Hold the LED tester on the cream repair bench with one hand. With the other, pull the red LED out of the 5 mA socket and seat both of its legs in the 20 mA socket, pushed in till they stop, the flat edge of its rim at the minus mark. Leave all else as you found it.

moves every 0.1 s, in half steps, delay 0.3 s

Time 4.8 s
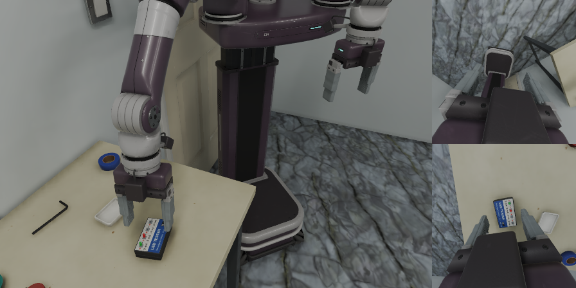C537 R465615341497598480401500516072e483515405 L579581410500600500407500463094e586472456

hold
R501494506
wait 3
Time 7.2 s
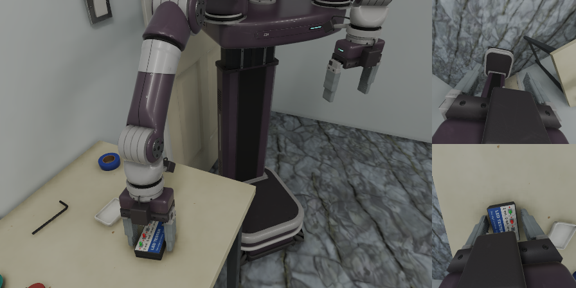C537 R465630341497598480401500516072e483529404 L579581410500600500407500463094e586472456

R503498503500500500490
R503498503500500500490 L499500502498502500500
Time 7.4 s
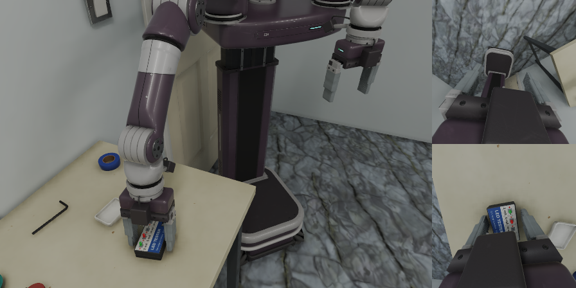C537 R465630341497598480401500516072e483529404 L579581410500600500407500463094e586472456

R501498504500500500490 L494502501496504501500
R500496502 L483506496494510501500
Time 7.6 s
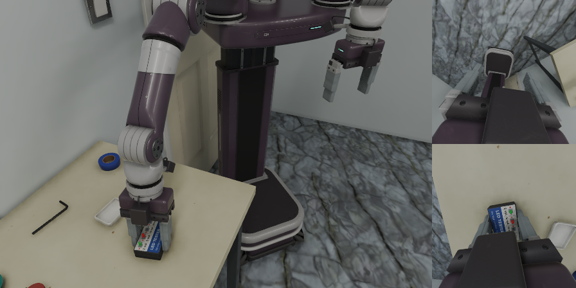C537 R465630341497598480401500516055e483529403 L579581410500600500407500463094e586472456

R500494502 L466512488489520505500
R501486504 L448520482481530507500
